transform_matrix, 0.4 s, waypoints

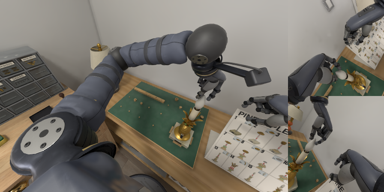R 498 -97 328, 36 34 -87, 63 60 49, 17, tips 15 25 125, 15 69 125, 6 43 74, -10 40 66, -21 39 59. L 458 43 344, 1 0 -100, -94 34 -1, 0, tips 1 -36 124, 28 -58 125, 7 -44 71, -10 -41 65, -21 -40 58. Base. Camera 114 51 613, 55 44 -71, 63 -78 0
right matrix: -0.687 0.632 0.358 0.498 0.727 0.597 0.339 -0.097 0.000 0.493 -0.870 0.328; gripper: 0.017; thumb: 0.015 0.025 0.125; index: 0.015 0.069 0.125; middle: 0.006 0.043 0.074; ring: -0.010 0.040 0.066; little: -0.021 0.039 0.059
left matrix: -0.338 -0.941 0.010 0.458 -0.941 0.338 -0.002 0.043 -0.001 -0.010 -1.000 0.344; gripper: 0.000; thumb: 0.001 -0.036 0.124; index: 0.028 -0.058 0.125; middle: 0.007 -0.044 0.071; ring: -0.010 -0.041 0.065; little: -0.021 -0.040 0.058
base: 0.000 0.000 0.000

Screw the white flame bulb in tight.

right matrix: -0.693 0.631 0.350 0.497 0.721 0.604 0.339 -0.097 0.002 0.487 -0.873 0.329; thumb: 0.016 0.025 0.125
left matrix: -0.349 -0.937 0.005 0.458 -0.937 0.349 -0.011 0.043 0.008 -0.009 -1.000 0.345; gripper: 0.011; thumb: 0.017 -0.029 0.124; index: 0.015 -0.065 0.125; middle: 0.007 -0.044 0.070
base: 0.000 0.000 -0.001
